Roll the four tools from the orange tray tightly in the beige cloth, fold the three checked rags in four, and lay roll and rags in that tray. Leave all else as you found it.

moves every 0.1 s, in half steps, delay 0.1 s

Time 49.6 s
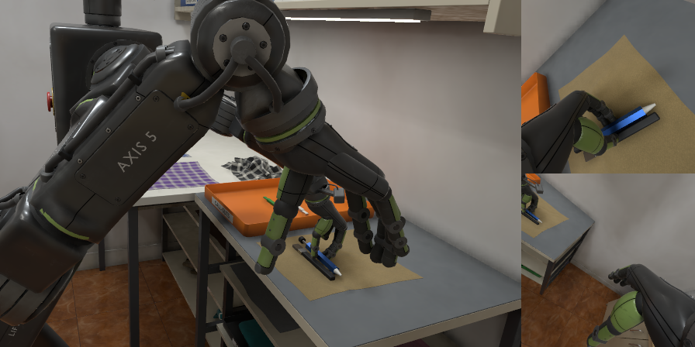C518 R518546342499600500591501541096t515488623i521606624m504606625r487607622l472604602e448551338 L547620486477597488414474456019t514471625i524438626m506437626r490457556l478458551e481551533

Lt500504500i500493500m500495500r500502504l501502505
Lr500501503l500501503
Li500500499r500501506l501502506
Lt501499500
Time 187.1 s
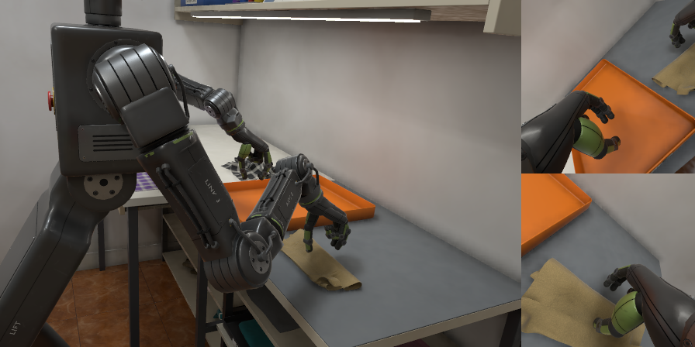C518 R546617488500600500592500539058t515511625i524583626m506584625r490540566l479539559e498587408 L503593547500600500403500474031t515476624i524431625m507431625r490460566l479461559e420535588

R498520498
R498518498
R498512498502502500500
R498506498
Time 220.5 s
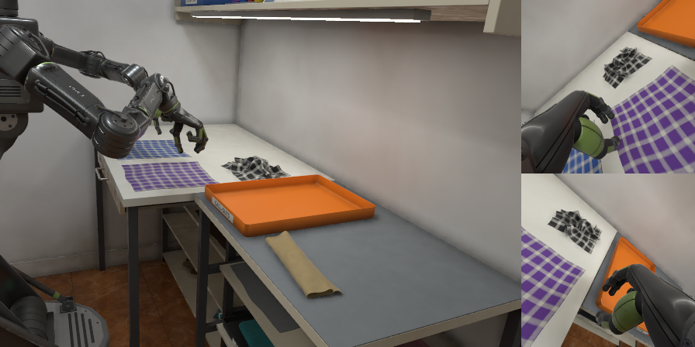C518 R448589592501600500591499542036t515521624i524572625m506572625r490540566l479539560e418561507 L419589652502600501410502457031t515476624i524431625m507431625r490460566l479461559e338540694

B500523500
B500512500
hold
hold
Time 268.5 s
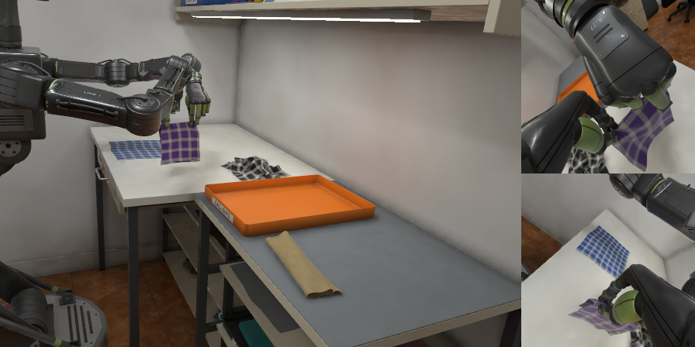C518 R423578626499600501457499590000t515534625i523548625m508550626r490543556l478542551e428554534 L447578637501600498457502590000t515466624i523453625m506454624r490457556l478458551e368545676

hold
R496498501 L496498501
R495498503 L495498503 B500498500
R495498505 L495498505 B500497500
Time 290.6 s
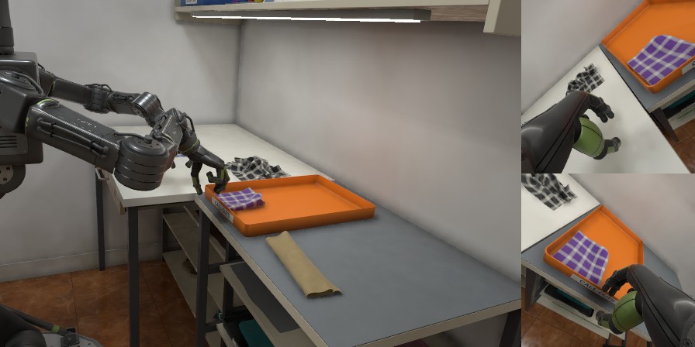C518 R471606542501600501590498543034t515522624i524572625m506572625r490540566l479539560e449562453 L444606600502600501409503458035t515478625i523429626m506428626r490460566l479461559e363565640

B501515500
B500523500
B499529499
B499535499
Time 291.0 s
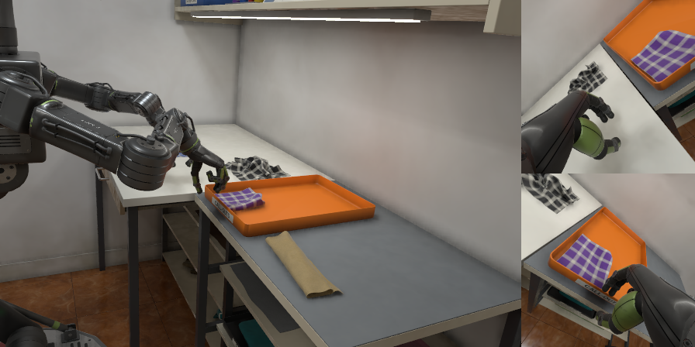C518 R468606550501600501591498542034t515522624i524572625m506572625r490540566l479539560e445562462 L441606608502600501409502458035t515478625i523429626m506428626r490460566l479461559e359564649

L498498500 B500540499
B500545499
B500550499
B500555499
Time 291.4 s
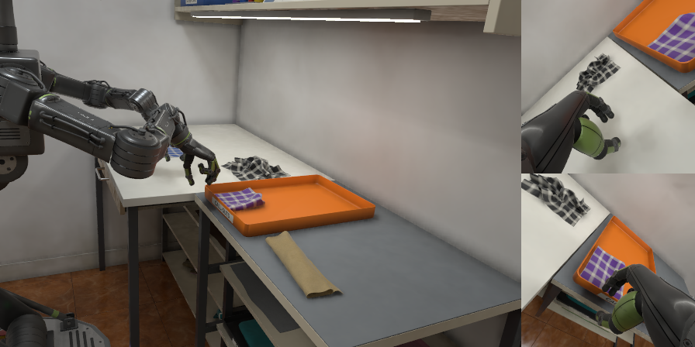C518 R461606564501600501591498542034t515522624i524572625m506572625r490540566l479539560e440562473 L434606622502600501409502458035t515478625i523429626m506428626r490460566l479461559e354565660

B500559500
B500562499
B500565499
B500567499
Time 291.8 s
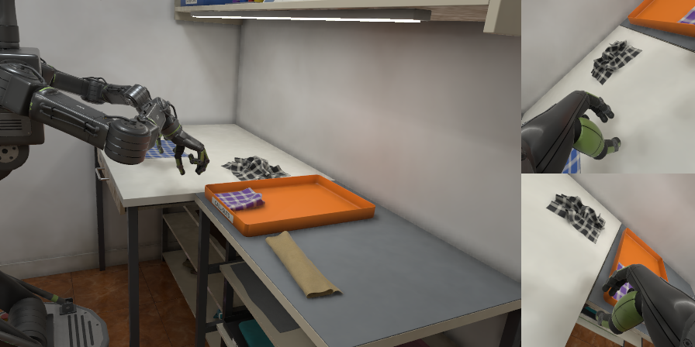C518 R449606591501600501591498542034t515522624i524572625m506572625r490540566l479539560e426562502 L422606649502600501409502458035t515478625i523429626m506428626r490460566l479461559e341564690

B499568499
B500568499
B500569499
B500569499
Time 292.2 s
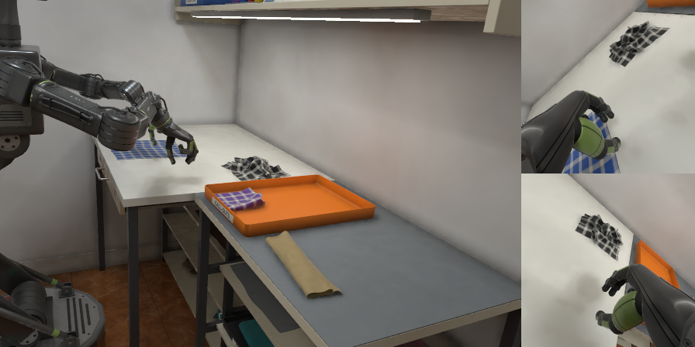C518 R436606617501600501591498542034t515522624i524572625m506572625r490540566l479539560e413562529 L410606675502600501409502459035t515478625i523429626m506428626r490460566l479461559e329564716

B500567499
B500565499
B500564499
B499560499
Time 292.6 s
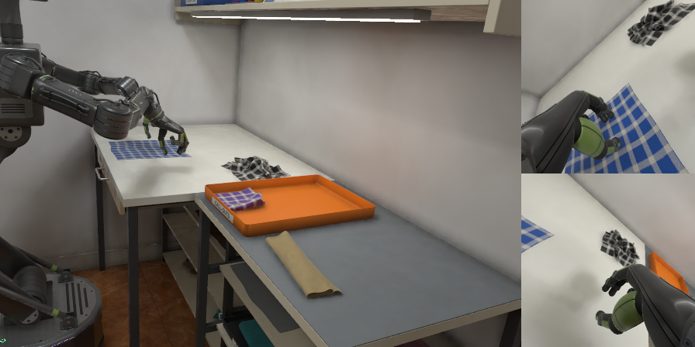C518 R426606640501600501591498541034t515522624i524572625m506572625r490540566l479539560e404562548 L400606698502600501409502459035t515478625i523429626m506428626r490460566l479461559e320564736

B499556499
B500553499
B500548499
B500542499
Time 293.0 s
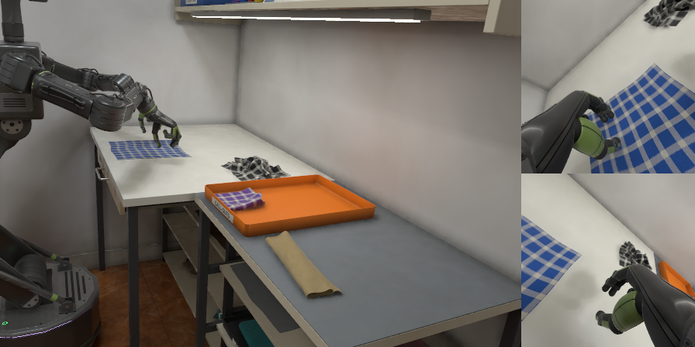C518 R415606664501600501591498541034t515522624i524572625m506572625r490540566l479539560e391562575 L389606722502600501409502459035t515478625i523429626m506428626r490460566l479461559e308564763

B500537500
B500531500
B500525500
B500519499
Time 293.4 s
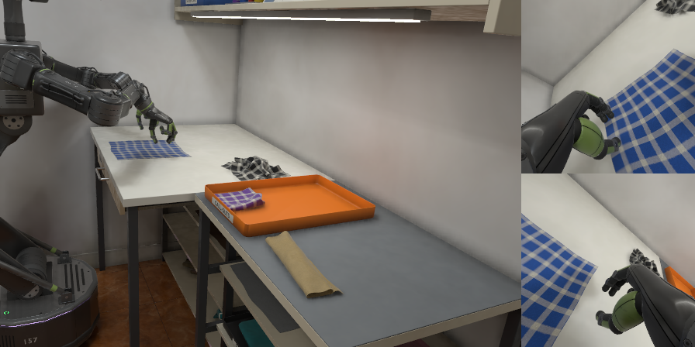C518 R410606675501600501591498541034t515522624i524572625m506572625r490540566l479539560e387562585 L384606734502600501409502459035t515478625i523429626m506428626r490460566l479461559e304565774

B500513500
hold
hold
R501498496500500500500
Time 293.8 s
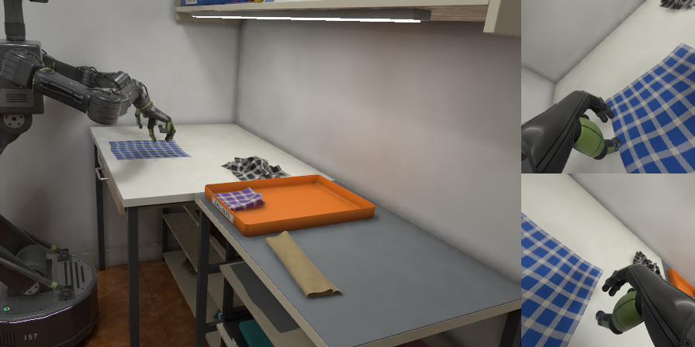C518 R408606680501600501591498541034t515522624i524572625m506572625r490540566l479539560e384562591 L382606738502600501409502459035t515478625i523429626m506428626r490460566l479461559e301564779

hold
hold
R496498501
hold
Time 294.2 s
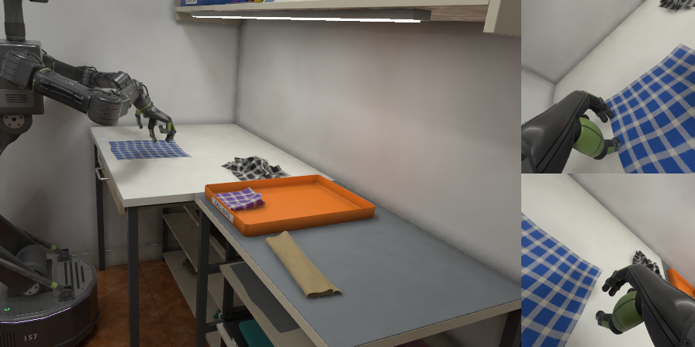C518 R408606679501600501591498541034t515522624i524572625m506572625r490540566l479539560e385562591 L382606737502600501409502459035t515478625i523429626m506428626r490460566l479461559e301564779

hold
hold
Lt498511500i498504501m498504501
Lt497518500
Lt497517499m498504501
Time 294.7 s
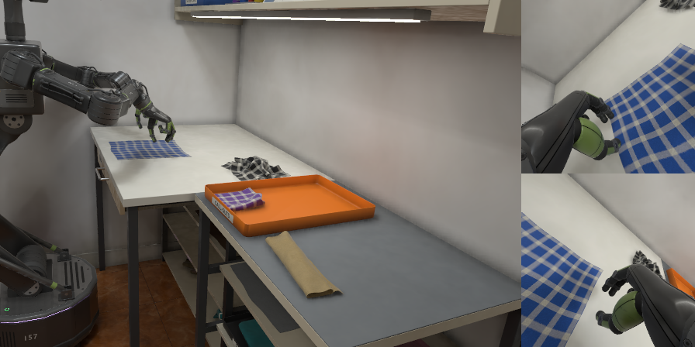C518 R408606679501600501591498541034t515522624i524572625m506572625r490540566l479539560e384562591 L382606737502600501409502459041t514486625i522431627m505431626r490460566l479461559e301564779

Lt498512499i500504500m499504500
Li500504500m499505500
Li500505500m500505500
Li500505499m500505499
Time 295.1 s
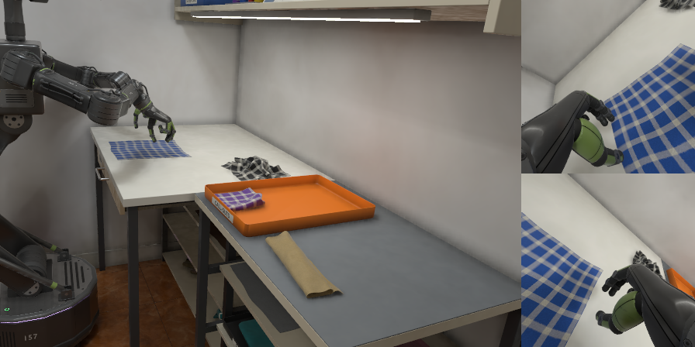C518 R408606679501600501591498541034t515522624i524572625m506572625r490540566l479539560e384562591 L382606737502600501409502459047t512498624i522436627m504436627r490460566l479461559e301564779

Li500506499m500506499
Li499506499m500505499
hold
hold
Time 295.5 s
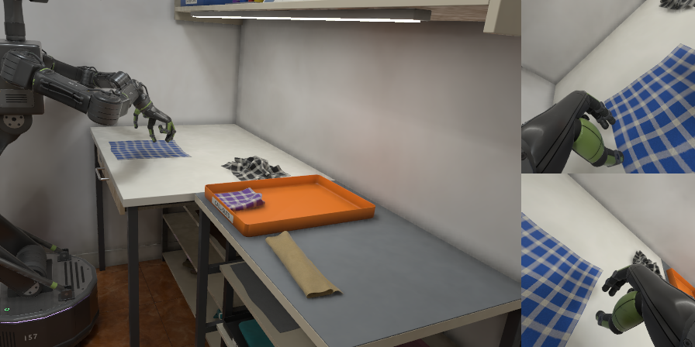C518 R408606679501600501591498541034t515522624i524572625m506572625r490540566l479539560e384562591 L382606737502600501409502459042t512498624i521442626m504442626r490460566l479461559e301564779

hold
Rt498484500i498496500m498496501
hold
Rt498485500m498496501
Rt498491500i499496501m499496501
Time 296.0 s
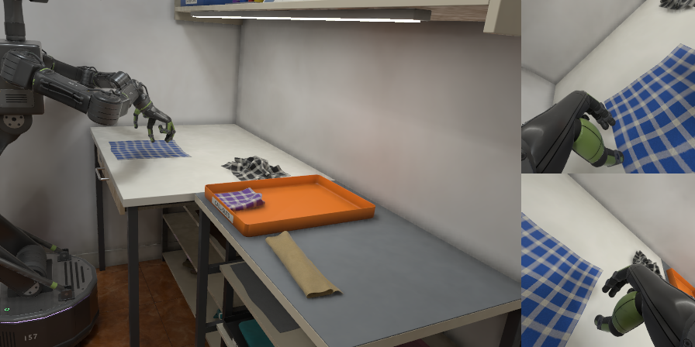C518 R408606679501600501591498541042t514511624i522569625m504569626r490540566l479539560e384562591 L382606737502600501409502459041t512498624i521443626m504443625r490460566l479461559e301564779

Ri500496500m500495500
Ri500496500m500495500
Rt500499500i500496500m500494499
Ri500496500m500494499
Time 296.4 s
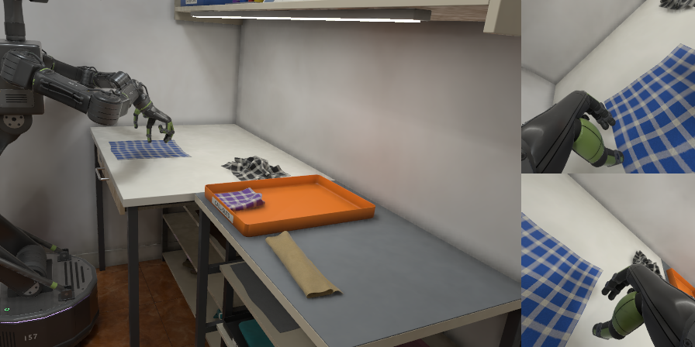C518 R408606679501600501591498541046t512503624i522564626m504564627r490540566l479539560e384562591 L382606737502600501409502459041t512498624i521443626m504443625r490460566l479461559e301564779

Ri499496500m500495499
Ri499495500
Ri499496500
hold
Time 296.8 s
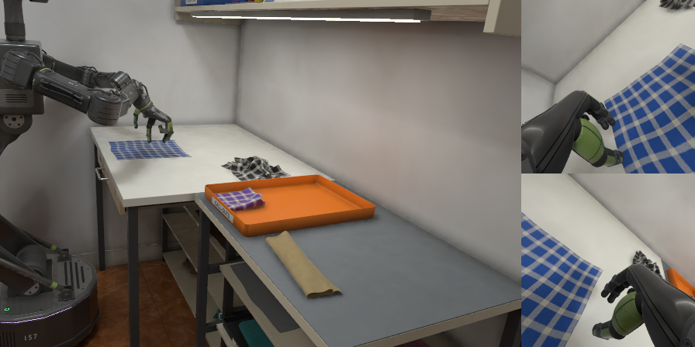C518 R408606679501600501591498541041t512502624i521559626m504557626r490540566l479539560e384562591 L382606737502600501409502459041t512498624i521443626m504443625r490460566l479461559e301564779

R498500500 L498500500
R493508505 L496508501
R490520510 L495520505
R484534515500498500500 L492534509500498500500
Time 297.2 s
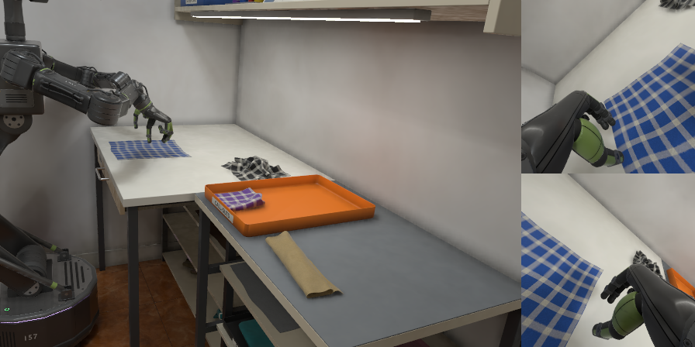C518 R407608680501600501591499541040t512502624i521557626m504557625r490540566l479539560e384564592 L382607738502600501409502459041t512498624i521443626m504443625r490460566l479461559e300565779

R482544519500498498500 L491544512
R480548518500498498500 L491546512500498500500
R480544516 L492542510
R488536510 L494532507500498498500
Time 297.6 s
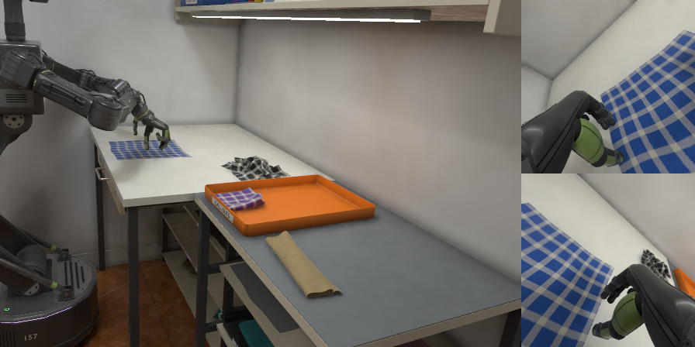C518 R404616683502600501591498542040t512502624i521557626m504557625r490540566l479539560e383568594 L380616740502600501409502458041t512498624i521443626m504443625r490460566l479461559e298569779

R493526505500498500500 L495524503
R498516500 L498516500
R498510498 L498510498
R498504498 L498504498
